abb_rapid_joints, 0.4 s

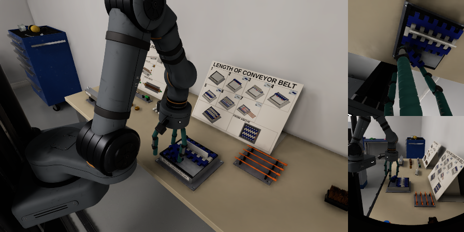R joints 39 -70 17 134 2 38 -72, 376 52 78, -11 6 -99, 99 -12 -11, 88. Torso joints 777. Base. Camera 188 -461 589, 31 78 -55, 93 -38 -1
MoveAbsJ [39.4,-69.7,17.3,133.9,1.9,38.1,-72.3], vmax, fine, tool0;
g_MoveTo 88.5;
Set_torso [777.3];
Set_base [0.0,0.0,0.0];

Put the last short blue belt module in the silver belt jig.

MoveAbsJ [43.5,-65.8,19.1,130.7,-2.2,42.3,-95.6], vmax, fine, tool0;
g_MoveTo 85.7;
Set_base [0.0,0.1,0.0];
